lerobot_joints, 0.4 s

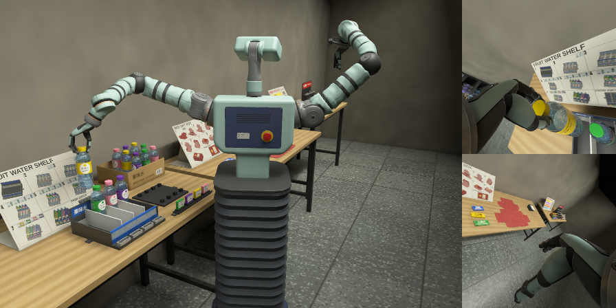R joints 7 130 23 86 152 -94 41, 380 -408 612, 0 0 -100, 100 0 0, 81, tips 13 -10 103, 18 89 104, 3 90 105. L joints 98 93 95 104 -48 -78 -53, -222 658 337, 1 0 -100, 39 -92 0, 21, tips 12 -20 105, 18 -55 105, 3 -53 105. Torso joints 375. Base. Camera -1565 -8 759, 95 6 -30, 7 -100 0
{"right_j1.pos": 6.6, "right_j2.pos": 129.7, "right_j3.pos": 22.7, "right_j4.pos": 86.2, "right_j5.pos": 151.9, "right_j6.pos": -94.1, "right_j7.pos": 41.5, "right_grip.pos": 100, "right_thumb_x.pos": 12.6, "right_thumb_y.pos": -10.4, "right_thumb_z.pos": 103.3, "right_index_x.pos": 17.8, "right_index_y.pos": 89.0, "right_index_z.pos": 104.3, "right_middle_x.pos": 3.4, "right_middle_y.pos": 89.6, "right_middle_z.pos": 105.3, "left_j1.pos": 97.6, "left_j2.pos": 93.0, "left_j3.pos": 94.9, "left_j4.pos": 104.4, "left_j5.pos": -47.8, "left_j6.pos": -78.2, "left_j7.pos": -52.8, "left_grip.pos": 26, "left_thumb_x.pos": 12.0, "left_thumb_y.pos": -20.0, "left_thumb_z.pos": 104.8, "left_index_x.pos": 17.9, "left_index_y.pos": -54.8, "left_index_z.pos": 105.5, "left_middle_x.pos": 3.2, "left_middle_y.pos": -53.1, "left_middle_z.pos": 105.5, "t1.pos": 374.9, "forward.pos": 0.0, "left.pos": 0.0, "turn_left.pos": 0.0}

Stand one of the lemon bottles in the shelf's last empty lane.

{"right_j1.pos": 6.6, "right_j2.pos": 129.7, "right_j3.pos": 22.7, "right_j4.pos": 86.1, "right_j5.pos": 151.8, "right_j6.pos": -94.0, "right_j7.pos": 41.4, "right_grip.pos": 100, "right_thumb_x.pos": 12.6, "right_thumb_y.pos": -10.3, "right_thumb_z.pos": 103.3, "right_index_x.pos": 17.8, "right_index_y.pos": 89.0, "right_index_z.pos": 104.3, "right_middle_x.pos": 3.4, "right_middle_y.pos": 89.6, "right_middle_z.pos": 105.3, "left_j1.pos": 96.7, "left_j2.pos": 94.4, "left_j3.pos": 105.3, "left_j4.pos": 103.2, "left_j5.pos": -55.9, "left_j6.pos": -54.2, "left_j7.pos": -46.6, "left_grip.pos": 8, "left_thumb_x.pos": 13.9, "left_thumb_y.pos": -27.1, "left_thumb_z.pos": 102.8, "left_index_x.pos": 17.7, "left_index_y.pos": -50.7, "left_index_z.pos": 104.6, "left_middle_x.pos": 3.5, "left_middle_y.pos": -50.4, "left_middle_z.pos": 104.6, "t1.pos": 374.9, "forward.pos": 0.0, "left.pos": 0.1, "turn_left.pos": 0.0}
